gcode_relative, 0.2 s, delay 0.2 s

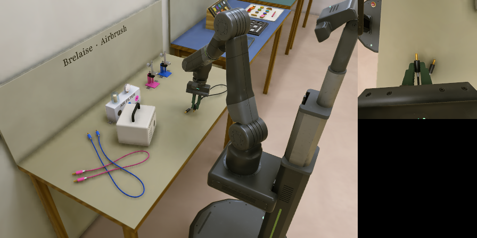R 390 -178 58, 1 21 -98, 97 25 7, 12. Base. Camera -162 957 998, 38 -67 -63, -87 -50 1

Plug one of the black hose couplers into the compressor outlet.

G91 G1 X5.2 Y25.7 Z4.2 A0.0 B-2.7 C-11.8 S0.2
